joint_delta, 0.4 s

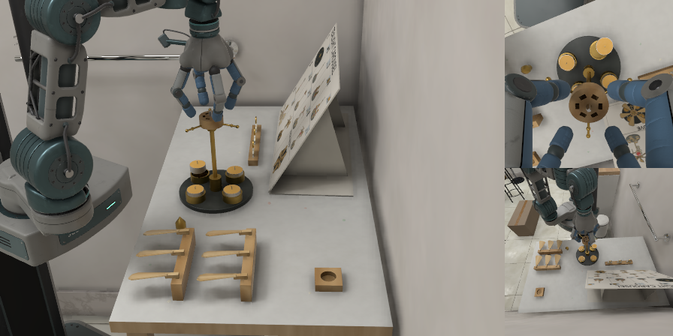R joints 21 -95 8 91 0 81 20, 315 290 222, 0 0 -100, 58 81 0, 65, tips 0 -42 158, 42 0 157, 0 42 158, -42 0 158. Torso joints 577. Base. Camera 1058 -693 803, -47 72 -52, 85 53 -3

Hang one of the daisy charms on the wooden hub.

R406558562402495536432501t500500500i500500500m500500500r500500500 B500500500
